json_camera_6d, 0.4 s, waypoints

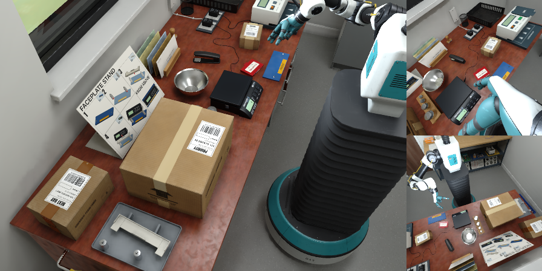R 309 -410 1546, -56 78 27, -7 -37 93, 96, tips 15 -12 123, 24 105 124, 6 106 125, -10 40 66, -22 39 60. Base. Camera 1284, -1 -62 -79
{"arm": {"position": [0.309, -0.410, 1.546], "rotation": [-0.827, -0.500, -0.255, -0.065, -0.366, 0.928], "gripper": 0.096, "thumb": [0.015, -0.012, 0.123], "index": [0.024, 0.105, 0.124], "middle": [0.006, 0.106, 0.125], "ring": [-0.010, 0.040, 0.066], "little": [-0.022, 0.039, 0.060]}, "base": [0.000, 0.000, 0.000]}

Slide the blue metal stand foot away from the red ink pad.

{"arm": {"position": [0.289, -0.382, 1.546], "rotation": [-0.651, -0.756, 0.068, 0.066, 0.033, 0.997], "gripper": 0.096, "thumb": [0.015, -0.012, 0.123], "index": [0.024, 0.105, 0.124], "middle": [0.005, 0.106, 0.125], "ring": [-0.010, 0.040, 0.066], "little": [-0.021, 0.039, 0.060]}, "base": [0.000, 0.000, 0.000]}
